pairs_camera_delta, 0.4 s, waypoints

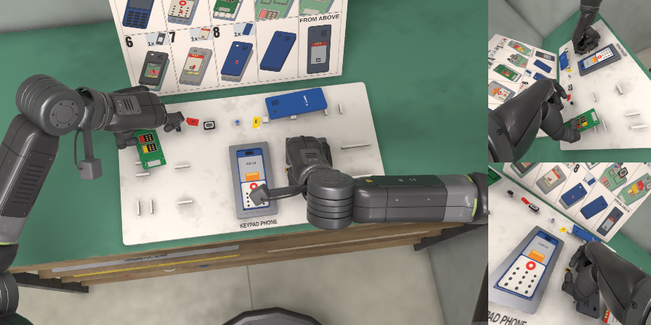R 89 15 926, -8 30 95, -7 -95 29, 4, tips 17 34 106, 18 61 108, 6 43 75, -10 40 66, -21 39 59. L -164 -46 861, 1 30 95, -92 36 -11, 30, tips 16 -16 107, 16 -78 108, 6 -43 74, -10 -40 66, -22 -39 59. Base. Camera 892, -1 -30 -95

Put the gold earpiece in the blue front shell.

R: position x=+0 y=+0 z=+1 grip=-4 thumb thumb_x=+0 thumb_y=+4 thumb_z=+0 index index_x=+1 index_y=-8 index_z=+0 middle middle_x=+0 middle_y=+0 middle_z=+0 ring ring_x=+0 ring_y=+0 ring_z=+1 little little_x=-1 little_y=+0 little_z=+0 | L: position x=+0 y=+0 z=+0 grip=+1 thumb thumb_x=-1 thumb_y=+0 thumb_z=+0 index index_x=+0 index_y=+0 index_z=+0 middle middle_x=+0 middle_y=+0 middle_z=+0 ring ring_x=+0 ring_y=+0 ring_z=+0 little little_x=+0 little_y=+0 little_z=+0 | base forward=+0 left=+0 turn_left=+0.0
